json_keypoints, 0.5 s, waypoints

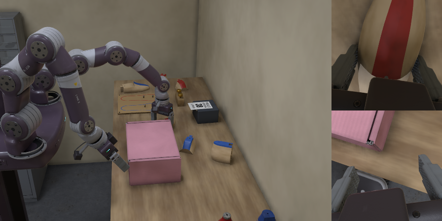R 370 -191 159, 46 24 -85, 47 -88 0, 94. L 579 275 22, 0 0 -100, 80 -60 0, 84. Base. Camera 421 -1293 949, 10 88 -47, 99 -11 0
{"right": {"points": [315.0, -220.3, 261.5, 343.6, -140.6, 159.1, 397.2, -241.2, 159.2]}, "left": {"points": [578.8, 274.7, 141.8, 620.7, 243.9, 21.8, 537.4, 305.9, 21.7]}, "base": [0.0, 0.0, 0.000]}

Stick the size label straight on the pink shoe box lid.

{"right": {"points": [315.0, -220.3, 261.5, 343.6, -140.5, 159.2, 397.1, -241.1, 159.2]}, "left": {"points": [578.9, 274.9, 150.7, 624.9, 241.2, 30.7, 533.5, 309.2, 30.7]}}
